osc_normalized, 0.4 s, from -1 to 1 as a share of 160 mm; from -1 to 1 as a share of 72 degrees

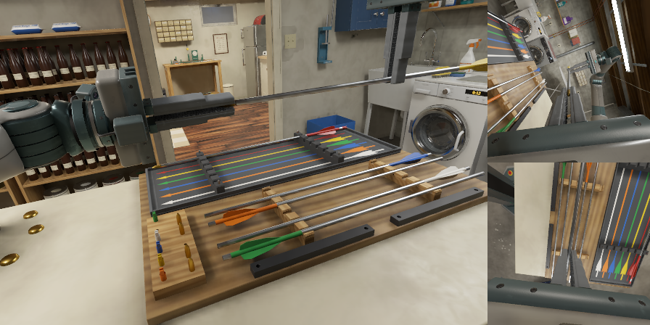R 503 -400 284, -1 0 -100, 98 -22 -1, 8. L 575 -71 280, -21 -98 0, -21 4 98, 7. Base. Camera 202 128 373, 78 -47 -42, -54 -84 -7

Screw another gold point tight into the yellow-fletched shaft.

[0.000, 0.000, 0.000, 0.000, 0.000, 0.000, 1.00, -0.003, 0.002, 0.001, -0.147, -0.700, -0.006, 0.99, 0.000, 0.000, 0.000]
